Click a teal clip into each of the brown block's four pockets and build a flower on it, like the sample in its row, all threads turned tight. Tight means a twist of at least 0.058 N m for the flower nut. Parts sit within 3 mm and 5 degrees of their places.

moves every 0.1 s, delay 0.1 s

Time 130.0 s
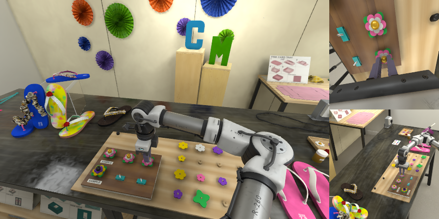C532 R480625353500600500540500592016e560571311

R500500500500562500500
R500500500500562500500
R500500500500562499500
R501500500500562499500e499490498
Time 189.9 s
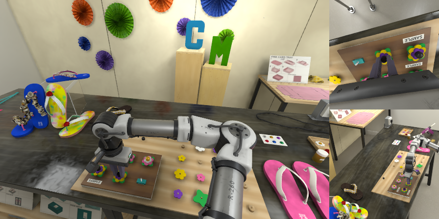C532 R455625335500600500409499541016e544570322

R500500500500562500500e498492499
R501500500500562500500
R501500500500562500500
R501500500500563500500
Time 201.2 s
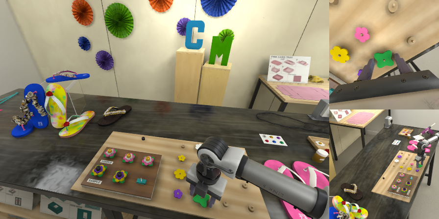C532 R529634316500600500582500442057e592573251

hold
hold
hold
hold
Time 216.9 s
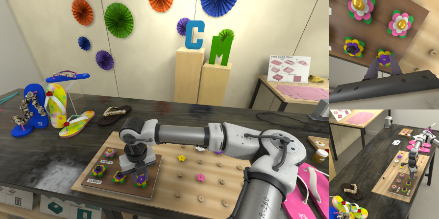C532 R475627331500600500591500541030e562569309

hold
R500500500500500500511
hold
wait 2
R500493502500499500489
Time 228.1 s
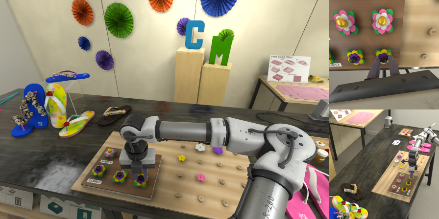C532 R476625331500600500597500523023e563565307

R500500500500440500500e501518504
R500501500500440500500
R500501500500439500500
R500500500500439500500
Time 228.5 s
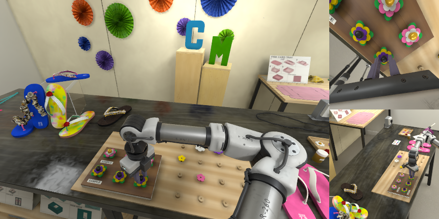C532 R476625331500600500545500589023e563572309

R500499500500439500500
R500500500500439500500
R500501500500439500500e498516503
R500500500500439500500
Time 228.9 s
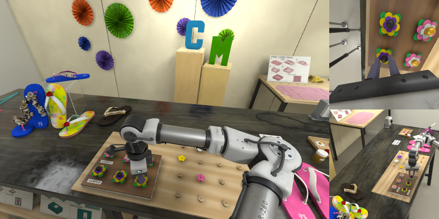C532 R476625331500600500460500592023e563577310

R500500500499439500500
R500500500500439500500
R500500500500440500500e500492499
R500500500500440500500
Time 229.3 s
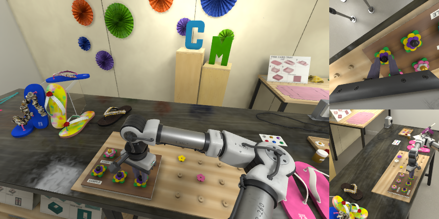C532 R476625331499600500404499527023e563579310

R500500500500439500500
R499500500500439500500
R500500500500439500500
R500500500500439500500
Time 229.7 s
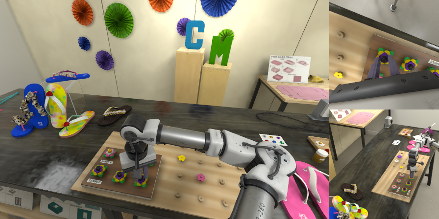C532 R476625331500600500417500444023e562581310

R500500500500452500490
R500500500500476500500
hold
hold
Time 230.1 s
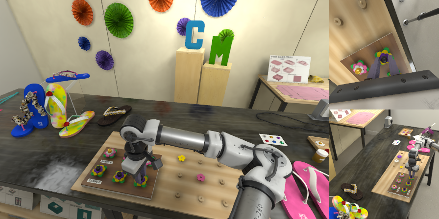C532 R476625331500600500458500409023e562582311

R500500500500500500500
hold
hold
R500500500500500500494
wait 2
R500500500500525500500
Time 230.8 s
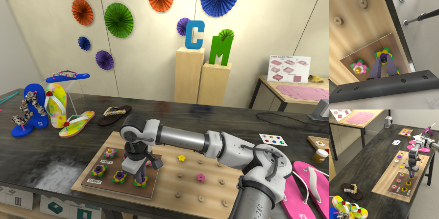C532 R476625331500600500458500409017e562582311

R500500500500550500500
R500500500500561499500
R500500500500562499500
R500500500500562500500e500493499
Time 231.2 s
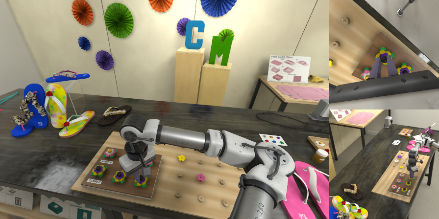C532 R476625331500600500411500455017e562578310

R500500500500562500500
R500500500500562500500
R501500500500562500500
R501500500500562499500
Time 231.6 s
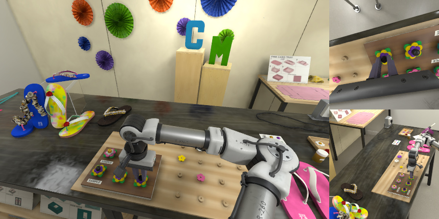C532 R475625331500600500409500542017e563574309

R501500500500562499500
R501500500500562499500
R501501500500563500500
R501501500500563500500
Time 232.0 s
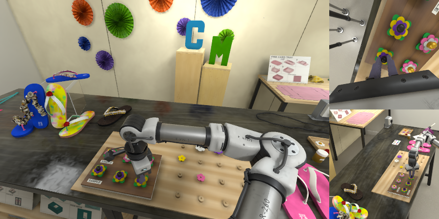C532 R475625331500600500476500597017e563568308

R501501500500562499500
R501501500500562499500e498486498
R501501500500562500500
R501501500500562500500
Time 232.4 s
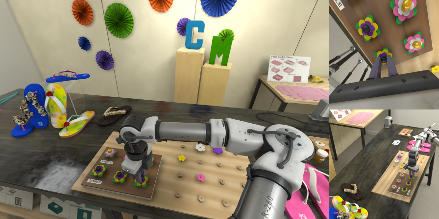C532 R475625331500600501561500579017e563562307

R501501500499562500500
R501501500499562499500
R501501500500562499500e499492498
R501501500500562499500e500500500
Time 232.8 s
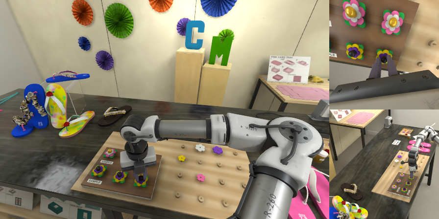C532 R475625331500600500600500502017e561555305

R501501500500562500500
R501501500500562500500e500501500
R501501500500562499500e500502501
R501501500500562499500
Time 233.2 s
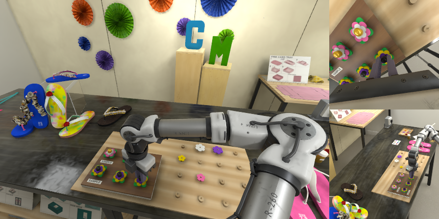C532 R476625331499600500564501423017e562555305

R501501500500559499510
R501501500500538499507
R501501500500515500500
hold
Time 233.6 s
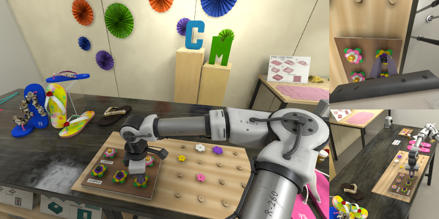C532 R476626331500600500503500400026e560550304

hold
hold
hold
R500500500500475500500
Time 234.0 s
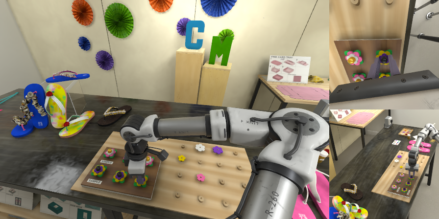C532 R476626331500600500502500400024e560550304

R500500500500450500500e503519506
R499500500500438500500
R499500501500438500500
R500500500500438500500
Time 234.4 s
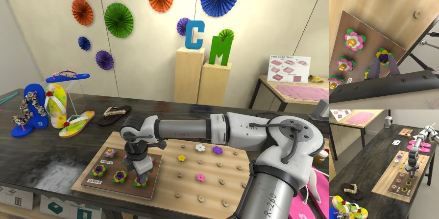C532 R475626331500600500573500431024e562558306

R500500500500438500500e502520505
R500500500500438500500
R500500500500438500500
R500500500500438500500
